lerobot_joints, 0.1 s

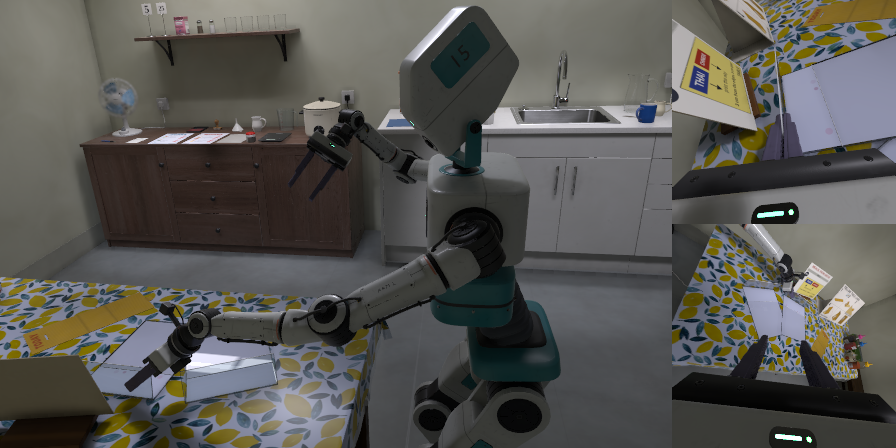R joints 64 57 -29 114 -86 80 -44, 499 -176 355, 48 61 -63, 84 -11 54, 60. L joints 63 18 -55 34 -149 35 14, 815 303 40, 77 9 -63, -7 -97 -22, 2. Torso joints 306. Base. Camera 129 1184 825, 18 -91 -38, -98 -18 -6
{"right_j1.pos": 64.4, "right_j2.pos": 57.3, "right_j3.pos": -29.0, "right_j4.pos": 114.5, "right_j5.pos": -86.2, "right_j6.pos": 79.6, "right_j7.pos": -44.3, "right_grip.pos": 47, "left_j1.pos": 63.0, "left_j2.pos": 17.6, "left_j3.pos": -54.5, "left_j4.pos": 34.0, "left_j5.pos": -148.9, "left_j6.pos": 35.1, "left_j7.pos": 14.2, "left_grip.pos": 1, "t1.pos": 306.1, "forward.pos": 0.0, "left.pos": 0.0, "turn_left.pos": 0.0}

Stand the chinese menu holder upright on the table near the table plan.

{"right_j1.pos": 64.4, "right_j2.pos": 57.4, "right_j3.pos": -29.0, "right_j4.pos": 114.6, "right_j5.pos": -86.2, "right_j6.pos": 79.6, "right_j7.pos": -44.2, "right_grip.pos": 47, "left_j1.pos": 63.4, "left_j2.pos": 19.6, "left_j3.pos": -54.5, "left_j4.pos": 38.6, "left_j5.pos": -149.1, "left_j6.pos": 38.4, "left_j7.pos": 15.1, "left_grip.pos": 0, "t1.pos": 306.2, "forward.pos": -0.1, "left.pos": 0.0, "turn_left.pos": 0.0}
